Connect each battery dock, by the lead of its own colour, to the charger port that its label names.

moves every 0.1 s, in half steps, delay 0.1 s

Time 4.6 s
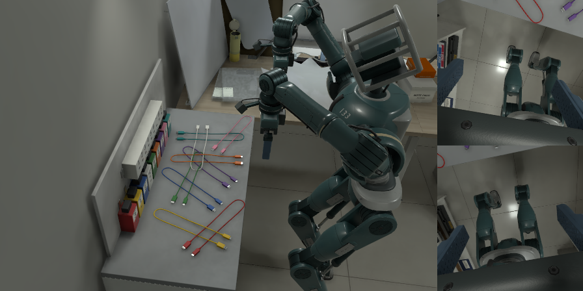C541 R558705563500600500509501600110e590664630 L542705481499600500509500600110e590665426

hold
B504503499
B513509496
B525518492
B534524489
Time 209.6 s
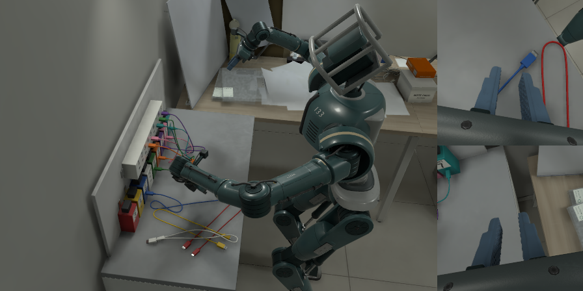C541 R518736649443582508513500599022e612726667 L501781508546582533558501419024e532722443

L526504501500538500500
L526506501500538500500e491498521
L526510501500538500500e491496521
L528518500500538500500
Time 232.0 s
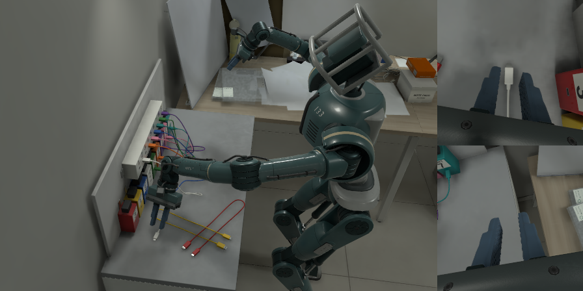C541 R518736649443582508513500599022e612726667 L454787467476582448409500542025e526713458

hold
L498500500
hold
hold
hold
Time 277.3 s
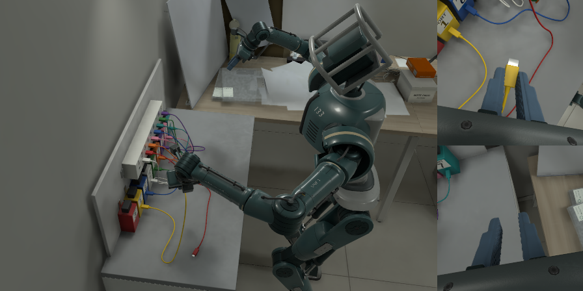C541 R518736649443582508513500599022e612725667 L477751483483587547595501532015e550709419

L476492519500462500500e495488507
L476492519500460500500
L476494517500460500500
L476496517500462500500
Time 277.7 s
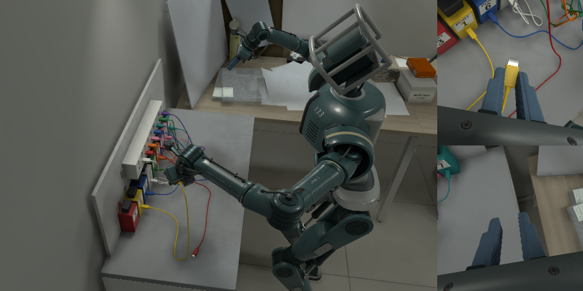C541 R518736649443582508513500599022e612726667 L472749487471586541582500558015e548707421

L476496519500462502500
L474496520500460502500
L474498518500460500500
L474498518500460500500
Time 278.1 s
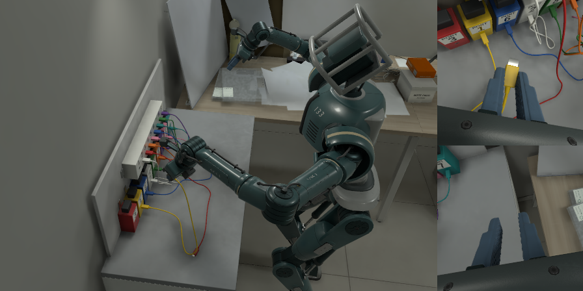C541 R518736649443582508513500599022e612726667 L467748490461586532565501576015e545705424

L476498517500462500500e478478531
L476500519500462500500e478478533
L470500520500460502500
L467502523500460502500
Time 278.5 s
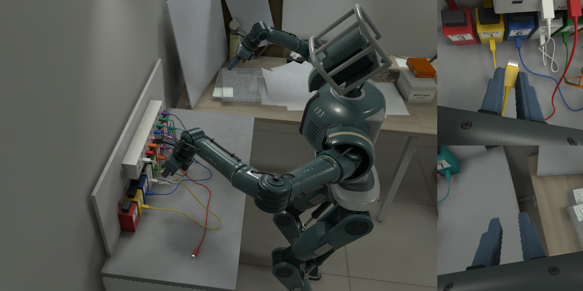C541 R518736649443582508513500599022e612726667 L462748494453586520541500591015e540701430

L457504528500464500500
L449506529500470500500
L453510522500482500500
L465512513
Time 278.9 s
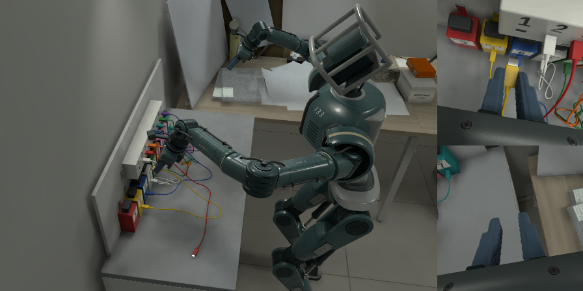C541 R518736649443582508513500599022e612726667 L451749500449586507514501599015e532701445

L480508505
L494504501
hold
hold
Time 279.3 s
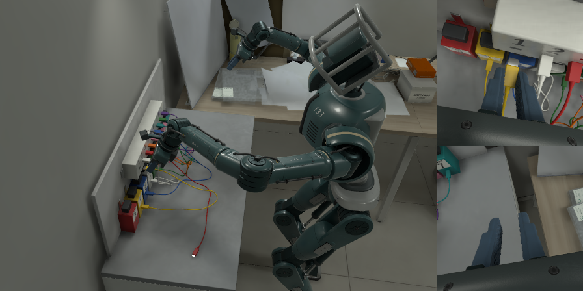C541 R518736649443582508513500599022e612726667 L448750501449586506513500599015e531702447

hold
hold
L492498501
L484496502500498500500
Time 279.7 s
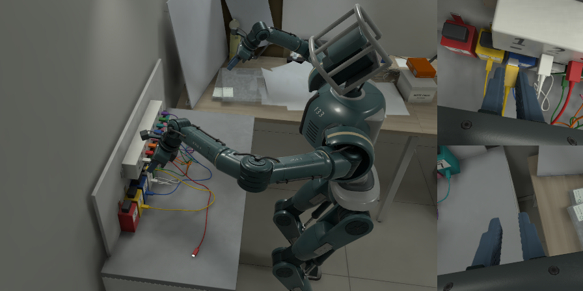C541 R518736649443582508513500599022e612726667 L448750501449586506513501599015e530702447

L484500504
L488502504
L490504501
L490504501
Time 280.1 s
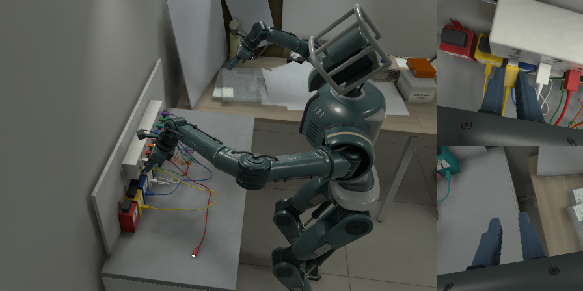C541 R518736649443582508513500599022e612726667 L445750502449586506512501599015e529702449

L490504501
L486502502
L480502503
L476502503
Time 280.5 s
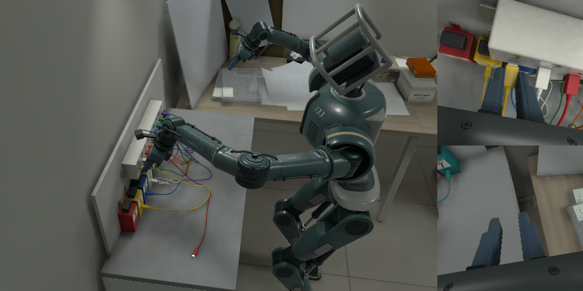C541 R518736649443582508513500599022e612726667 L443750502450586506512501599015e529703452

L472502504
L472502504
L472502504
hold
